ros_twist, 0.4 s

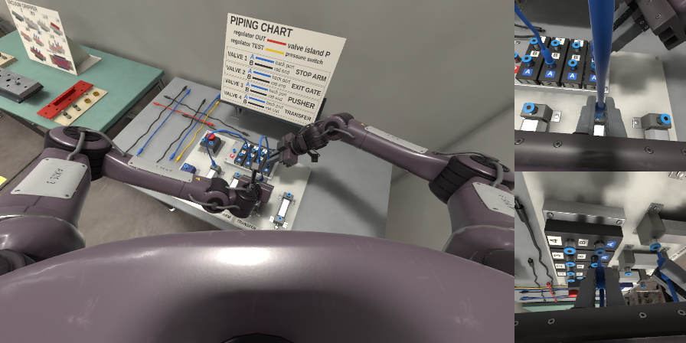R 505 -53 943, 9 64 -77, -99 15 1, 11. L 417 -21 936, 66 -29 -70, -40 -92 1, 11. Base. Head 0 62. Camera 121 -1 1564, 47 0 -88, 0 -100 0

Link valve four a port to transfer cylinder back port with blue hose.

right_twist: {linear: {x: -0.004, y: -0.003, z: -0.032}, angular: {x: 0.00, y: 0.00, z: 0.00}}
right_gripper: {position: 0.000}
left_twist: {linear: {x: 0.006, y: -0.002, z: -0.031}, angular: {x: 0.00, y: 0.00, z: 0.00}}
left_gripper: {position: 0.000}
cmd_vel: {linear: {x: 0.000, y: 0.000}, angular: {z: 0.000}}
head: {pan: 0.00, tilt: 0.00}
